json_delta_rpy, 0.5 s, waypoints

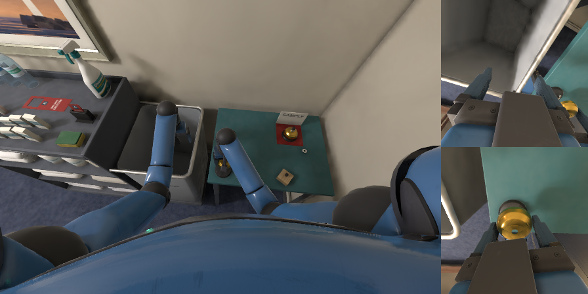R 431 -67 890, 0 0 -100, 0 -100 0, 75. L 553 144 928, 0 0 -100, 0 -100 0, 94. Base. Camera 94 -7 1668, 47 -5 -88, -12 -99 0

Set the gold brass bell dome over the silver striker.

{"right": {"position": {"x": -9.3, "y": 7.4, "z": -8.1}, "rotation": {"roll": 0.0, "pitch": 0.3, "yaw": 0.0}, "grip": 0.69}, "left": {"position": {"x": 0.4, "y": -0.2, "z": -0.2}}, "base": {"forward": 0.2, "left": 0.1, "turn_left": 0.0}}
